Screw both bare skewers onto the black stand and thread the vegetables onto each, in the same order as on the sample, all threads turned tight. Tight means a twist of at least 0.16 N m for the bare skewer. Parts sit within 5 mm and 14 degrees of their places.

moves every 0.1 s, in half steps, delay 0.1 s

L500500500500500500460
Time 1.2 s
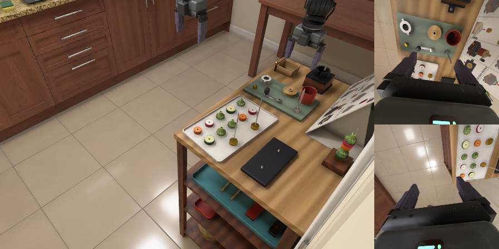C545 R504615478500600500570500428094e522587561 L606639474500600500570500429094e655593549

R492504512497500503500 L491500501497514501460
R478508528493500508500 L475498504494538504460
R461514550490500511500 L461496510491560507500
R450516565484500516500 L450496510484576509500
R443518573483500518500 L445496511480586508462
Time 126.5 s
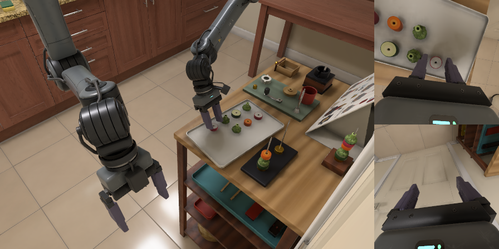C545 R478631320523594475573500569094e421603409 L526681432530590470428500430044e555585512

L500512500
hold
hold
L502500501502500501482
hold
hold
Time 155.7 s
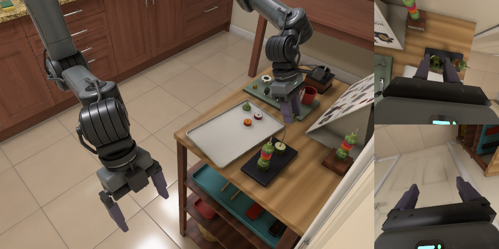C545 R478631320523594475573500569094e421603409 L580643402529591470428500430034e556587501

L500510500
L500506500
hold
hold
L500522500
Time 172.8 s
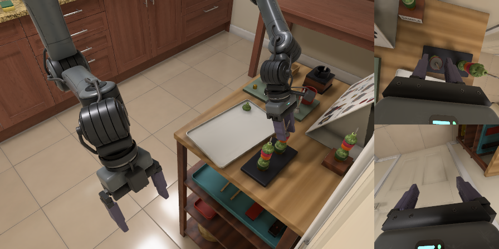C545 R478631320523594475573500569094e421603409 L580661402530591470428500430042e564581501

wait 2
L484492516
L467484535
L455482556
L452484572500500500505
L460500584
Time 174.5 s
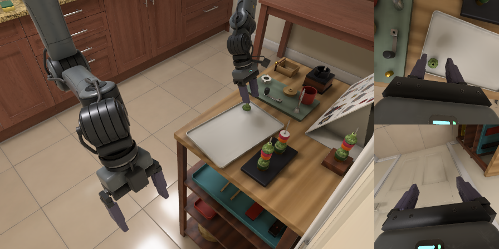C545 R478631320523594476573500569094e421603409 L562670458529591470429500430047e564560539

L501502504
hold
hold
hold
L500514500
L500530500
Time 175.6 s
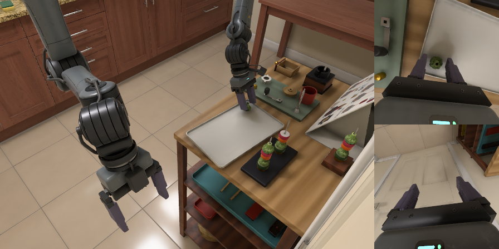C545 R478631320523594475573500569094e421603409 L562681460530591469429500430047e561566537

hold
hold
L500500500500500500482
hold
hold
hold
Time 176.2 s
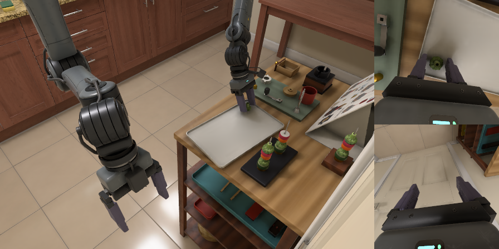C545 R478631320523594475573500569094e421603409 L562683460530591470429500430045e560567537

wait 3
L500500500500500500495
hold
hold
L500474500
L502446494
L510430476
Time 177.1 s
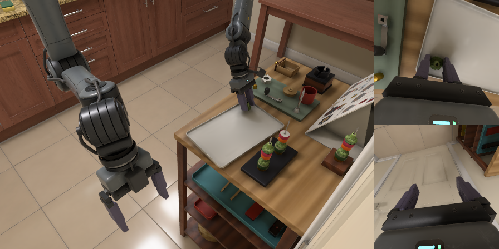C545 R478631320523594475573500569094e421603409 L562681460530591469429500430033e561566538

L514424452
L519430433
L524438424
L524442417
L524444417
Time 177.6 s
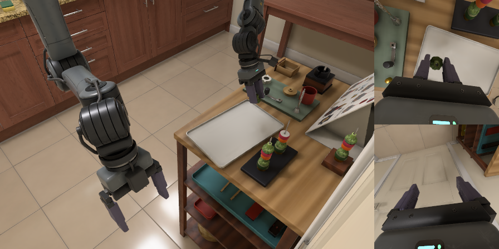C545 R478631320523594475573500569094e421603409 L567661446530590469428500430033e566561536

L524444417
L526444418
L527448416
L526456414
L527470410
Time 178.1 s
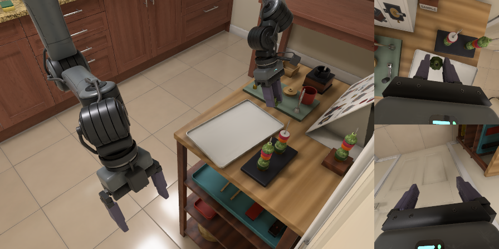C545 R478631320523594475573500569094e421603409 L573647425530590469428500430033e569569520

L526484412
L520492431
L513498456
L507502481
hold
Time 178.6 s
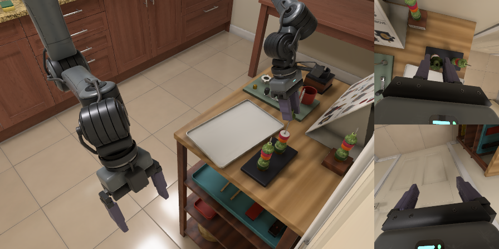C545 R478631320523594475573500569094e421603409 L580641402529591470428500430033e570575500

hold
hold
L500500500
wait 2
L500502500
L500506500
L500508500
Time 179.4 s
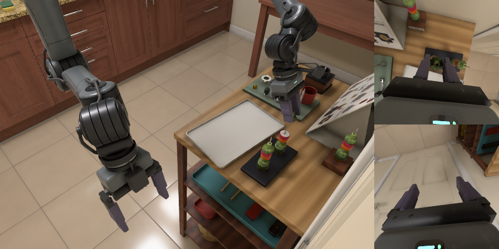C545 R478631320523594475573500569094e421603409 L580642402530591470428500430033e570575500

L500510500
L503510499
L500508500
L500506500
hold
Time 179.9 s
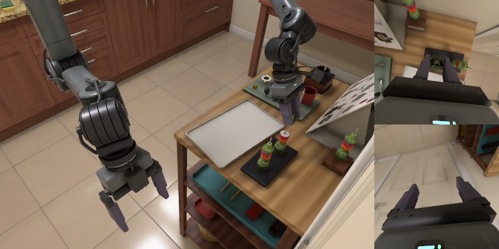C545 R478631320523594475573500569094e421603409 L580644402530591470428500430033e569575500

hold
hold
L500514500
L500530500
L498546499
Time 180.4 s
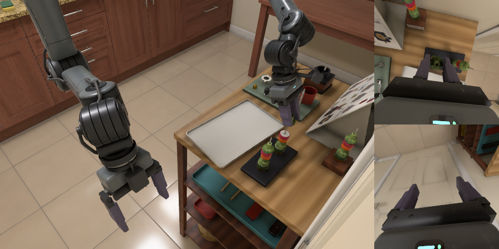C545 R478631320523594475573500569094e421603409 L580646402530591470428500430033e569575500

L500554500
L500544500
L500526500500500500511
L500512500
hold
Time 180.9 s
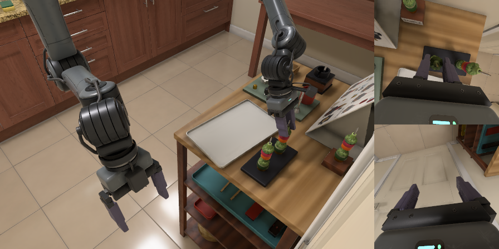C545 R478631320523594475573500569094e421603409 L580658402529591470429500430033e568577500

hold
hold
hold
L484490516500500500540
L467482533500500500540
L453474551500500500536
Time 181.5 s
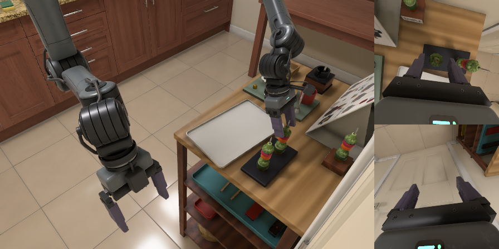C545 R478631320523594475573500569094e421603409 L578656404529591470428500430065e568577501

L442466558e492492559
L440460562
L441456560
L444452559
L447454556
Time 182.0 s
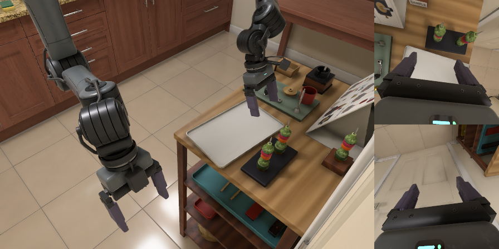C545 R478631320523594476573500569094e422603409 L564647419529591470428500430094e567574516

L460466541
L476480526
L490492511
hold
hold
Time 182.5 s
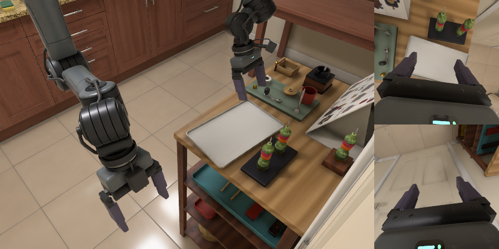C545 R478631320523594476573500569094e421603409 L554638428529591470428500430094e566572522

hold
hold
hold
hold
hold
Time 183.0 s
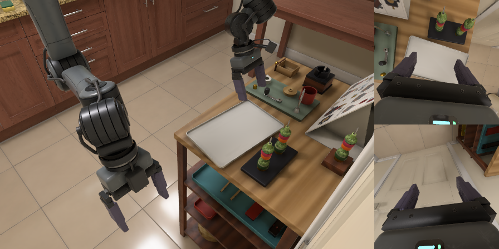C545 R478631320523594475573500569094e421603409 L554639428529591470428500430094e565572522

hold
hold
hold
hold
hold
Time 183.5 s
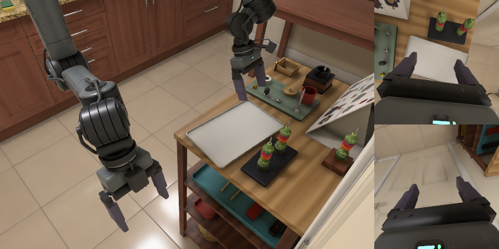C545 R478631320523594475573500569094e421603409 L554639428529591470428500430094e565572522

done
